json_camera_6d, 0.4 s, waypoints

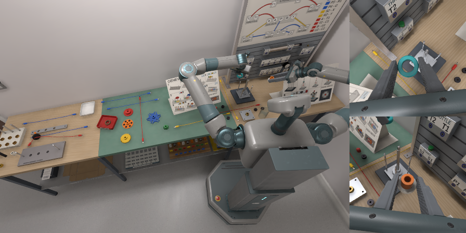R 712 -277 1292, -57 4 82, 57 -70 43, 39. L 490 -314 1310, 34 9 93, 85 38 -35, 47. Base. Camera 1192, -8 -57 -82
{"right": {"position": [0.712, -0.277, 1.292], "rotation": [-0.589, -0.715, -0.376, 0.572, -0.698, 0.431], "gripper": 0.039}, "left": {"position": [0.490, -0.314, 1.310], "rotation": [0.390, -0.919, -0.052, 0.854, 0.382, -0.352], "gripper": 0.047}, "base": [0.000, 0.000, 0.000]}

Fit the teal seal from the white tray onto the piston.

{"right": {"position": [0.712, -0.277, 1.292], "rotation": [-0.588, -0.715, -0.377, 0.572, -0.698, 0.432], "gripper": 0.029}, "left": {"position": [0.569, -0.309, 1.336], "rotation": [0.431, -0.899, -0.080, 0.820, 0.427, -0.380], "gripper": 0.046}, "base": [0.000, 0.000, 0.000]}
